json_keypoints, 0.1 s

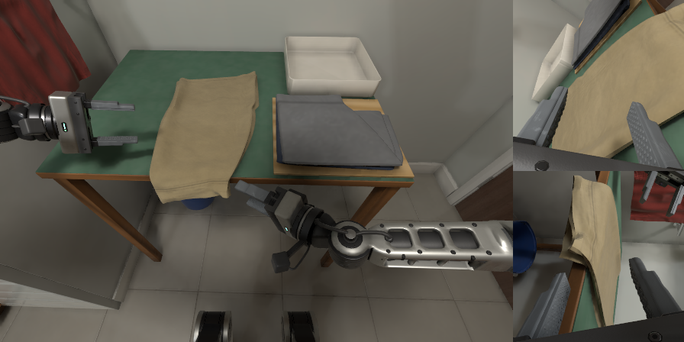R 362 17 814, 57 79 -22, -5 29 95, 60. L 491 271 892, 31 -90 -30, -42 15 -89, 60. Base. Head 0 53. Camera 114 0 1220, 61 0 -79, 0 -100 0
{"right": {"points": [292.9, -77.7, 839.9, 363.7, 5.3, 775.8, 359.9, 28.9, 852.1]}, "left": {"points": [453.8, 378.9, 928.0, 474.3, 276.6, 856.4, 508.3, 264.7, 928.1]}, "base": [0.0, 0.0, 0.000], "head": [0.000, 0.918]}

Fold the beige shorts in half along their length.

{"right": {"points": [292.4, -76.5, 835.5, 364.4, 5.5, 770.5, 359.1, 30.7, 849.4]}, "left": {"points": [437.1, 384.3, 917.5, 461.7, 274.5, 859.6, 499.7, 275.1, 930.2]}, "base": [0.2, 0.0, 0.000], "head": [0.002, 0.916]}
